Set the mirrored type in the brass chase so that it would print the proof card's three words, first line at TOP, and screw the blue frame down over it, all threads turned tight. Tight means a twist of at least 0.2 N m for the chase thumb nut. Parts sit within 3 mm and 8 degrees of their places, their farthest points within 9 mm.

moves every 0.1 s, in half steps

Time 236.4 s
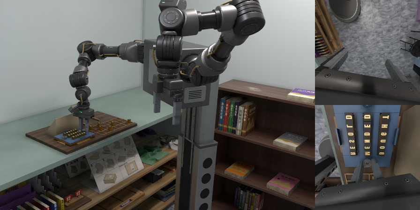C517 R404679690500600500409500542024e402575740 L511588499500600500548500412110e570509518

R500500500500518500500
hold
hold
hold
R500500500500504500510
R500500500500504500509
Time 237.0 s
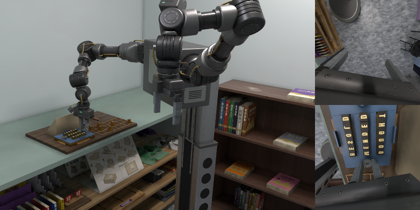C517 R404679690500600500411500546024e402575740 L511588499500600500548500412110e570509518

hold
hold
R500486500
R502464499
R506436495
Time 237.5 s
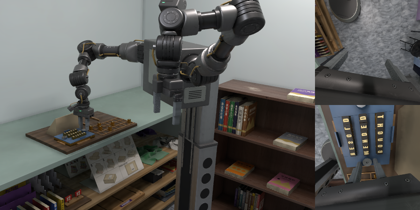C517 R404676690500600500412500548033e402574741 L511588499500600500548500412110e570509518

R513414491
R517406486
R519412487e501444498
R516434490
R510460495
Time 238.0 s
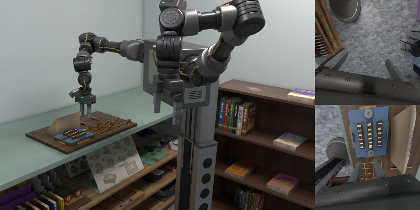C517 R408656687500600500412500548033e402562742 L511588498500600500548500412110e570509518

R505482497
hold
hold
hold
hold
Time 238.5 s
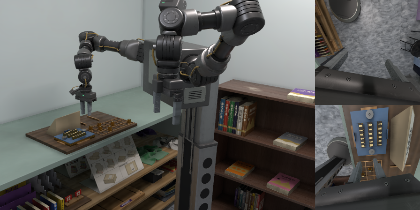C517 R408654687500600500412500548033e402561742 L511588499500600500548500412110e570509519

hold
hold
hold
hold
hold
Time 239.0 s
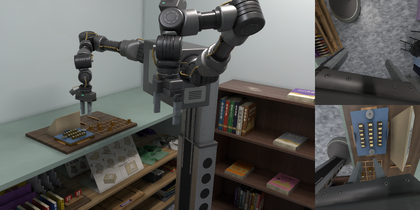C517 R408654687500600500412500548033e402561742 L511588499500600500548500412110e570509518

done
